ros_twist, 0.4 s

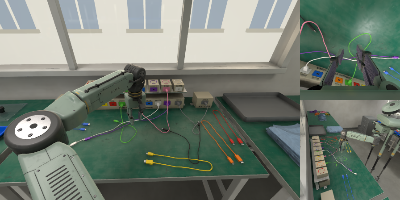R 753 226 110, 6 6 -100, -69 73 0, 36. Base. Camera 242 22 567, 82 21 -54, 25 -97 0

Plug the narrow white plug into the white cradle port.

twist: {linear: {x: 0.054, y: -0.253, z: -0.003}, angular: {x: -0.10, y: 0.07, z: 0.78}}
gripper: {position: 0.036}
cmd_vel: {linear: {x: 0.000, y: 0.000}, angular: {z: 0.000}}
